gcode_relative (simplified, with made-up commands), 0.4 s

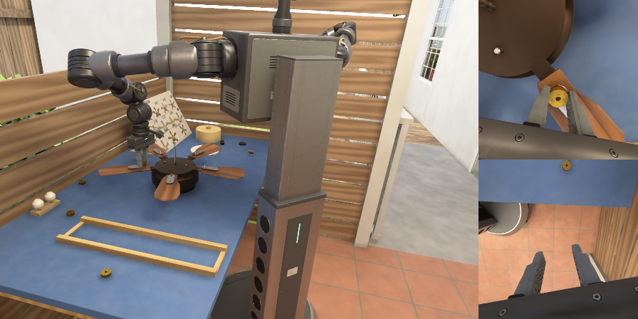R 425 -350 1067, 0 0 -100, 90 -45 0, 40. L 359 411 886, 0 0 -100, -58 82 0, 25. Base. Camera -896 661 1436, 80 -45 -39, -47 -88 6

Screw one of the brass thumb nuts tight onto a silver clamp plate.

T2 G91 G1 X-0.8 Y-0.6 Z-0.1 A0.0 B0.0 C-50.6 S15.9
